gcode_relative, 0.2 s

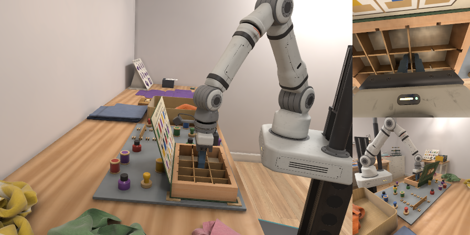R 379 386 31, 0 0 -100, 24 -97 0, 17. Camera 286 1101 402, 24 -93 -29, -96 -27 7

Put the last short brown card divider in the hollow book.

G91 G1 X0.9 Y0.1 Z5.5
